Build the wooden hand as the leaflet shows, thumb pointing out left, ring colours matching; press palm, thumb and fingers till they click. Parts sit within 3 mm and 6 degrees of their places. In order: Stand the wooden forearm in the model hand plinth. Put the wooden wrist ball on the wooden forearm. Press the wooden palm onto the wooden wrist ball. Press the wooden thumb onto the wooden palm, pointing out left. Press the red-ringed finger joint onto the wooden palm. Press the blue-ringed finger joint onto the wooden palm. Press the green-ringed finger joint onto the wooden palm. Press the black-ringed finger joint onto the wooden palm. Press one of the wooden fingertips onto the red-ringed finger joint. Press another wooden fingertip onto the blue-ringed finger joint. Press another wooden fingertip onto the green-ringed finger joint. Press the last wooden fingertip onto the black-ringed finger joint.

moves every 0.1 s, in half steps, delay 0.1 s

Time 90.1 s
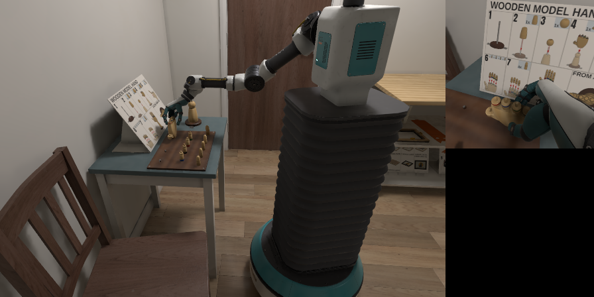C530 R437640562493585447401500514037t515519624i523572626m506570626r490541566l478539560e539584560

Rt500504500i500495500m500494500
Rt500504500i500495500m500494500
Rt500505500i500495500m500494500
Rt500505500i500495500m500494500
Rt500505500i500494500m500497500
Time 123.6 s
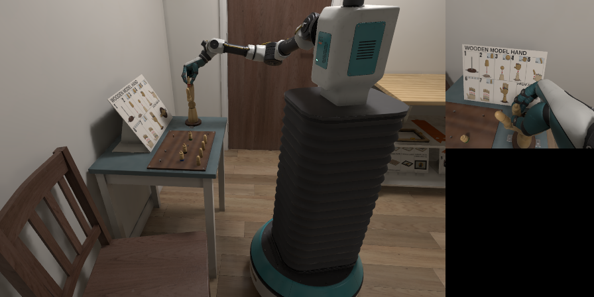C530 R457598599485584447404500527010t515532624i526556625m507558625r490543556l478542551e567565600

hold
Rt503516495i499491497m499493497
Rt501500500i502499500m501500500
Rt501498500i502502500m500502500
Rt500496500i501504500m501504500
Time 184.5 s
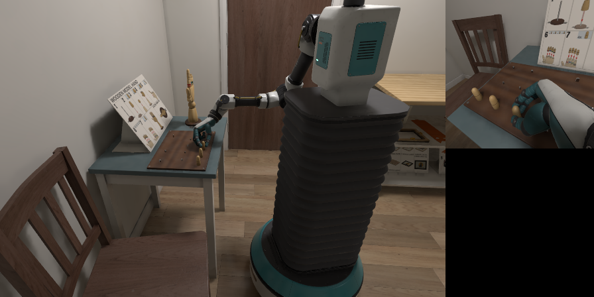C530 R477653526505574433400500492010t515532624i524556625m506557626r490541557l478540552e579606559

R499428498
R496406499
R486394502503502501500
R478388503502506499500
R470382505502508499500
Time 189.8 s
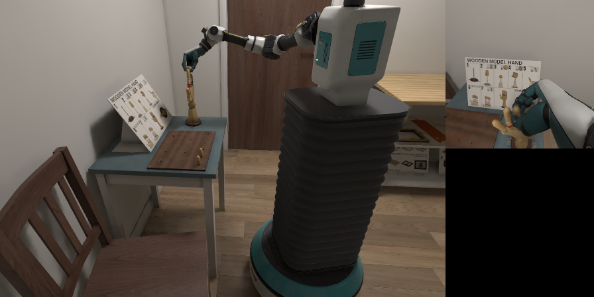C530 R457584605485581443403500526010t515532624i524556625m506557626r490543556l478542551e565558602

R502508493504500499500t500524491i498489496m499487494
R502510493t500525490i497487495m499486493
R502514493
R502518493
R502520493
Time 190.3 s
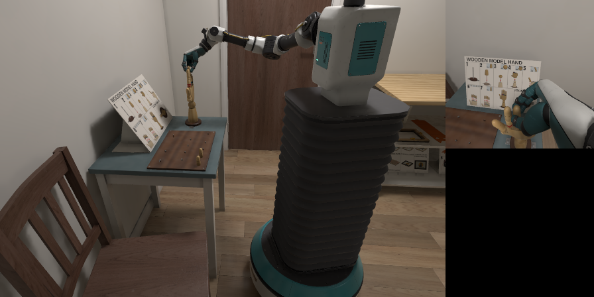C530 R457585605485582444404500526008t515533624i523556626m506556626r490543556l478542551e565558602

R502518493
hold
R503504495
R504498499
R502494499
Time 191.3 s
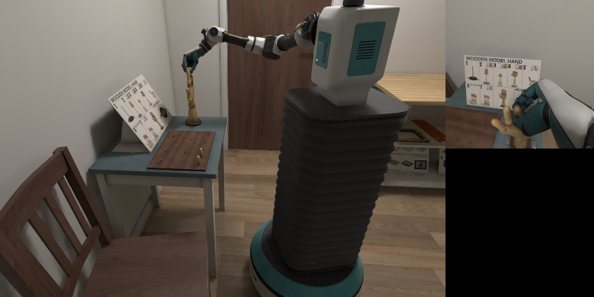C530 R457586605485582444403501526008t514533624i523555625m506557626r490543556l478542551e565558602

Rt500512497i499493498m500492497
Rt501500500i500500501m500499500
Rt500498500i500502500m500502500
R503494497t500497499i500504499m500504499
Rt500491500i500514500m500513499r500499502l500499501
Rt500481500i500520499m500522499r500500504l501498505
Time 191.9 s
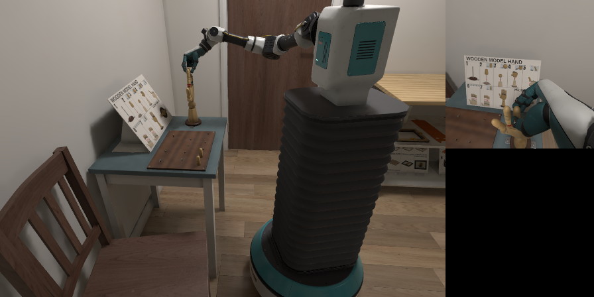C530 R457585605485582444403500526015t514529624i523558625m506560626r490543556l478542551e565558602

Rt501487501i500518500m500517500r500499504l500499503
Rt501493500i500510499m500509499r501497504l501498505
Ri500503500m500501500r500498504l501499504
Rt500501500r500499504
Rr500501503
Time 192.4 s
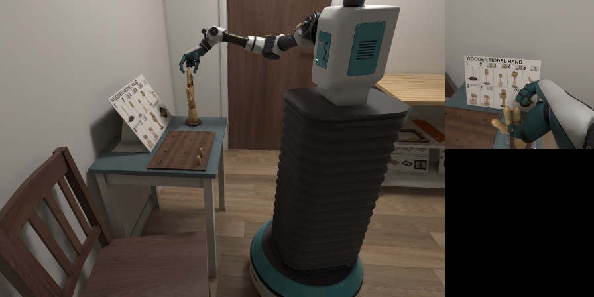C530 R457585605485582444403501526048t515515624i524578625m506578625r490540563l479539557e565558602

Rr500500502l500500502
R503482497r500500502
R503456497
R504440478500498500500
R504442444500494500500
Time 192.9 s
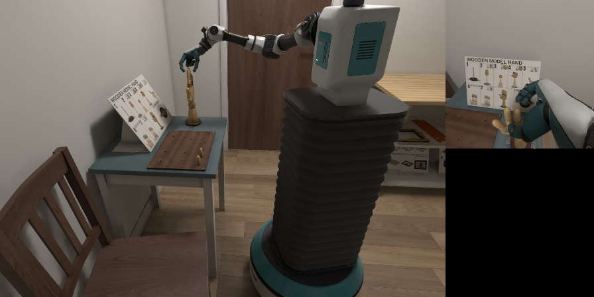C530 R457581605485582444403501526047t515516624i523578625m506578625r490541566l478539560e565556603

R503460409498490501500
R504478390498486501500
R503492382496486499500
R502496378496484499500
R502500378496486499500
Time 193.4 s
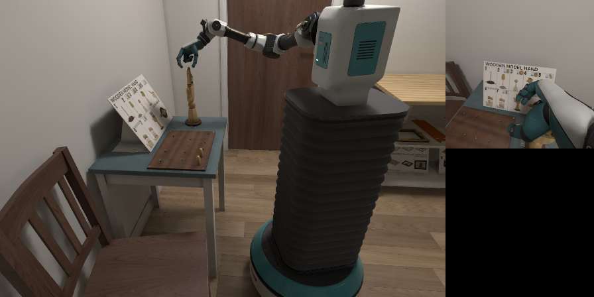C530 R458574583491581442402501517047t515516624i523578625m506578625r490541566l479539560e564560601

R503502380496486501500
R506512383496484501500
R508526384496484501500
R513544393496484501500
R518560402496486499500
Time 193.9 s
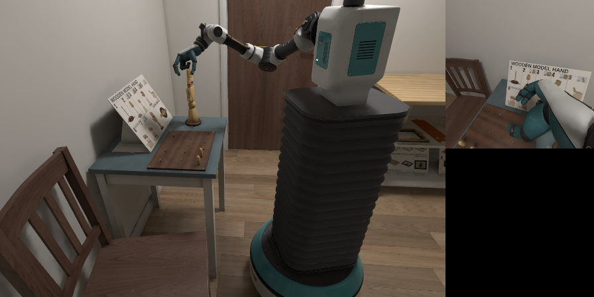C530 R459578555498579439400501505047t515516624i523578625m506578625r490541566l479539560e558576589

R523574418496486499500
R524590428496486501500
R525596440496488501500
R527602446496488501500
R528602449498488501500
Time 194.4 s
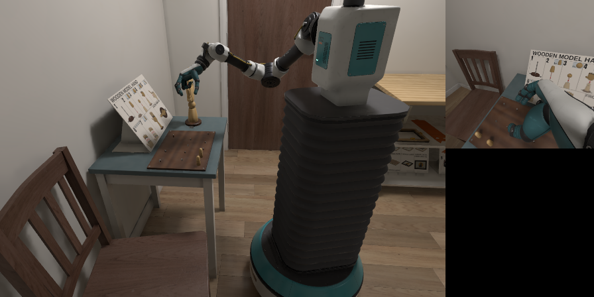C530 R464598537505577436400501494047t515516624i523578625m506578625r490541566l479539560e563591577

R528604449498488501500
R526602450498490501500
R526604450498490501500
R526602450498490501500
R526602450498490501500
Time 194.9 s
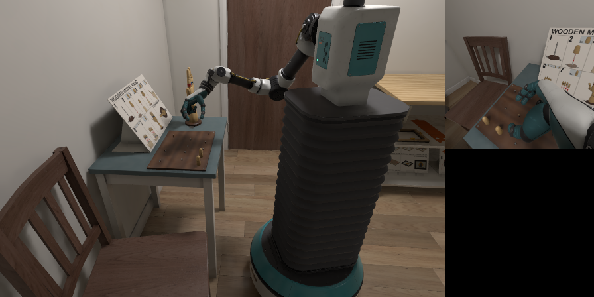C530 R471623526510576435401500485047t515516624i523578625m506578625r490541566l479539560e570602564

R526592454498490501500
R520574462498492501500
R513548475
R508522487500498500500
hold
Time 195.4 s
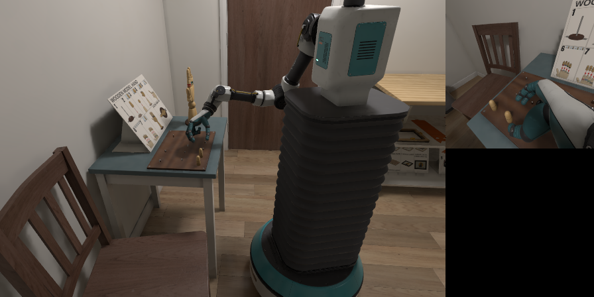C530 R475642517514574435402500478047t515516624i523578625m506578625r490541566l479539560e573606555

hold
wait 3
R498498501
hold
hold
hold
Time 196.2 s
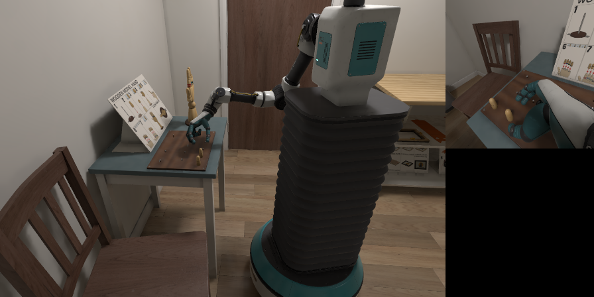C530 R475642517514574435402500478047t515516624i523578625m506578625r490541566l479539560e572606555

R500508487t500505500i500495500m500495500
R502522479
R501534468t500505500i500495500m500495500
R503538468t500504500i500495500m500495500
R501536468t500504500i500495500m500495500
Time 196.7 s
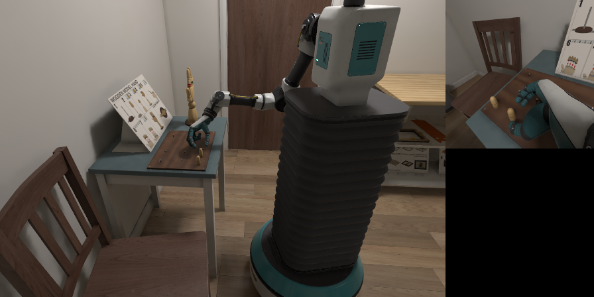C530 R475648512515574435402500478036t515521624i523572625m506572625r490541566l479539560e572607549

R502530474500500500500t500504500i500495500m500495500
R501516483t500504500i500495500m500495500
Rt500504500i500495500m500495500
Rt500505500i500495500m500495500
Rt500505500i500495500m500495500
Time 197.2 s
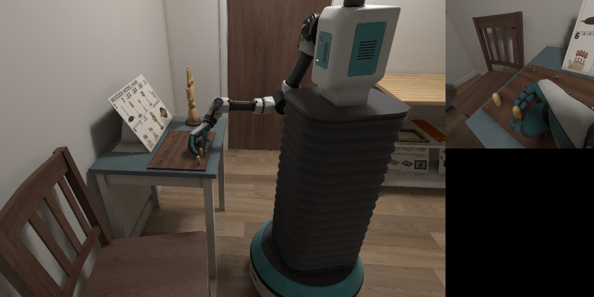C530 R475652509515574435402500478022t515527625i523564625m506564626r490541566l479539560e571608546

Rt500505500i500495500m500495500
Rt500505500i500495500m500495500
Rt500505500i500495500m500494500
Rt499500500i500494500m500499500
Rt500502499i500499499m500498499
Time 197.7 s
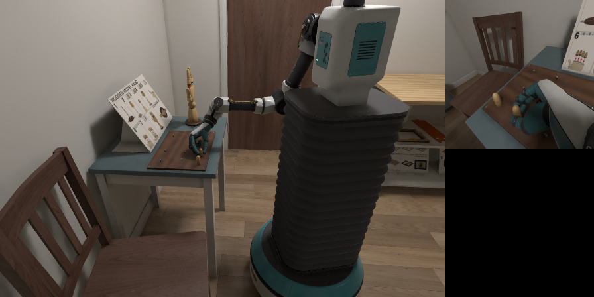C530 R475652509515574435402500478012t515531625i524558626m506559626r490541566l479539560e571608546

Rt500508498i499498499m500496498r500500499l500500499
Rt501515496i499497498m500494497r500500497l501500497
Rt502517495i499494498m500492497
Rt501515495m500492496r500500497
Rt501515495i499493497r500500497l501500497
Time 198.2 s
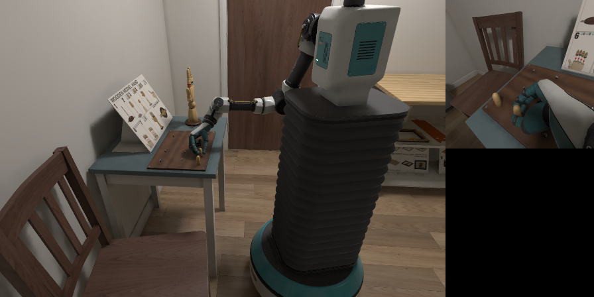C530 R475653509515574435402500478010t516533624i524557625m507559626r490540563l479539557e572608546

Rm499491496
R502482499r500500497
R502458499r500500497l500500498
R497428499
R494406500500502500500r500501497l500500498
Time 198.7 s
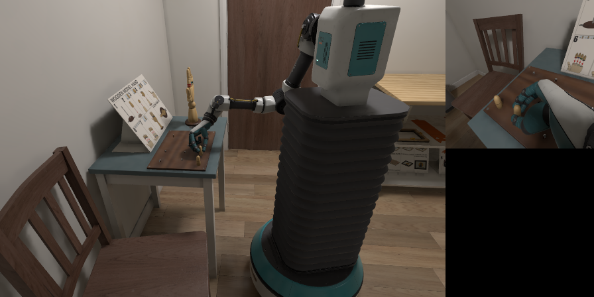C530 R475646509515574435402500478009t516533624i524557625m506558625r490540559l479539554e572608547

R486392502500504500500
R480386504502508499500
R472384504502510499500r499501499l500501499
R468380506502512499500
R468382506502512499500
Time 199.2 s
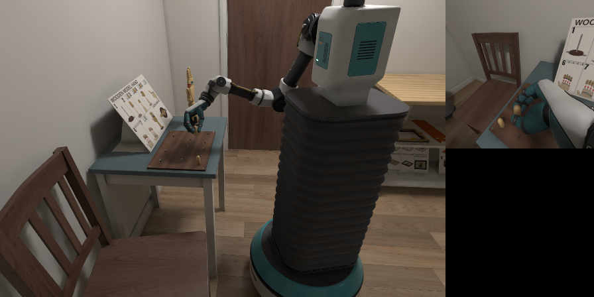C530 R470620511510575435401500485009t516533624i524557625m506558625r490542557l479540552e567606549

R468382506503512501500r500502499l500501499
R468380506503510501500
R468380506502510499500
R469382509502512499500
R467384516502512499500
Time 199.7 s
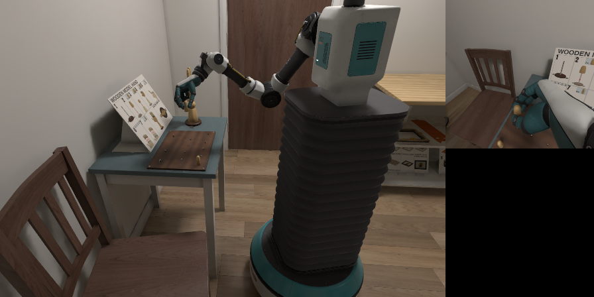C530 R462593513504576435400501494009t516533624i524557625m506558625r490543556l478541551e553599549

R470392532503512501500
R475402554503512501500
R481422575502514499500
R487444592502512499500
R492466603502510499500
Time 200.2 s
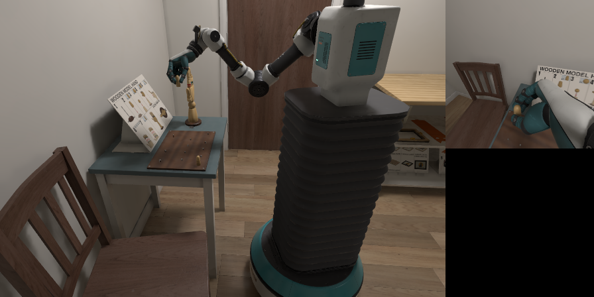C530 R455573527498577436400501505009t516533624i524557625m506558625r490543556l478541551e543587561

R495482606503508501500
R498492607503508501500
R500496609502508499500
R500496607502510499500
R500496607503510501500
